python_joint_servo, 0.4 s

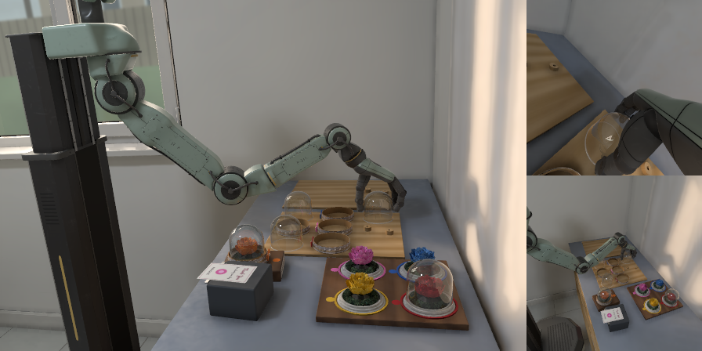R joints -15 38 79 0 -80 1, 774 202 52, 0 0 -100, 97 24 0, 87, tips 20 2 149, 27 108 150, 5 108 150, -16 103 146. Torso joints 564. Base. Camera 750 -1186 550, -22 94 -27, 97 21 -8
arm.servo_j([-0.258, 0.657, 1.385, -0.006, -1.398, 0.013])
arm.gripper.move(0.087)
arm.move_thumb(0.020, 0.002, 0.149)
arm.move_index(0.027, 0.108, 0.150)
arm.move_middle(0.005, 0.108, 0.150)
arm.move_ring(-0.016, 0.103, 0.146)
torso.move(0.564)
base.move(0.000, 0.000, 0.000)

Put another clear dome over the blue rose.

arm.servo_j([-0.257, 0.662, 1.392, -0.005, -1.409, 0.013])
arm.gripper.move(0.069)
arm.move_thumb(0.020, 0.008, 0.150)
arm.move_index(0.027, 0.105, 0.150)
arm.move_middle(0.005, 0.106, 0.150)
base.move(0.000, 0.000, 0.001)
